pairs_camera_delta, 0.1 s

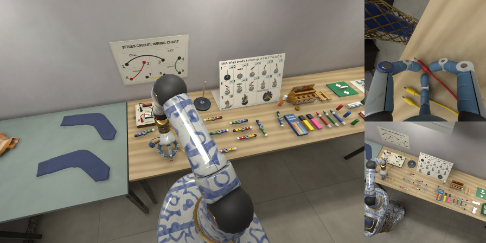R -62 187 870, 16 93 33, -24 -29 93, 20, tips 0 -18 132, 16 8 132, -16 8 132. Base. Head -14 53. Camera 813, 0 -60 -80

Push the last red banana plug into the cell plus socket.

position x=+0 y=+2 z=+1 rotation rx=-0.1 ry=+0.0 rz=-0.1 grip=-1 thumb thumb_x=+0 thumb_y=+2 thumb_z=+0 index index_x=-1 index_y=+0 index_z=+1 middle middle_x=+0 middle_y=+1 middle_z=+0 | base forward=+0 left=+0 turn_left=+0.0 | head pan=-0.1 tilt=-0.2
